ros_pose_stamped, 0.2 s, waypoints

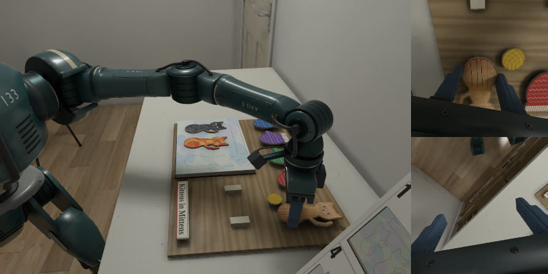R 312 -163 1133, 0 0 -100, 0 100 0, 110. L 630 275 840, 0 0 -100, -34 94 0, 53. Base. Camera 708 -182 1290, -45 72 -53, 86 51 -3
right_pose: {position: {x: 0.3125, y: -0.1633, z: 1.1334}, orientation: {x: 0.000, y: -1.000, z: 0.000, w: 0.000}}
right_gripper: {position: 0.1100}
left_pose: {position: {x: 0.6295, y: 0.2753, z: 0.8404}, orientation: {x: 0.170, y: -0.985, z: 0.002, w: 0.002}}
left_gripper: {position: 0.0528}
base: {forward: 0.0000, left: 0.0000, turn_left: 0.000}

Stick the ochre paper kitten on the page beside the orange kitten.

right_pose: {position: {x: 0.3123, y: -0.1634, z: 1.1335}, orientation: {x: 0.000, y: -1.000, z: 0.000, w: 0.000}}
left_pose: {position: {x: 0.6114, y: 0.2801, z: 0.8588}, orientation: {x: 0.168, y: -0.986, z: 0.002, w: 0.002}}
left_gripper: {position: 0.0465}
base: {forward: -0.0002, left: -0.0001, turn_left: 0.000}
